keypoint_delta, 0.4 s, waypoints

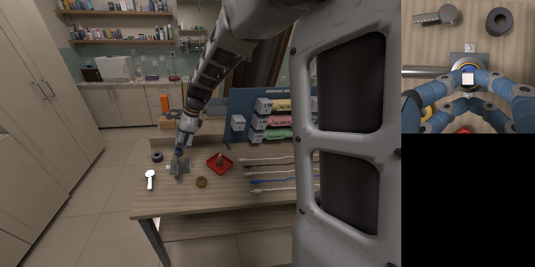R -82 361 446, -31 95 -5, -16 0 99, 6, tips 18 -11 146, 18 12 146, -18 5 144, -18 -6 144. Camera 493, 0 56 83, 100 0 0

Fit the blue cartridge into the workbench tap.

R500499501501500494499501503t500498499i500502499m500502500r500498500
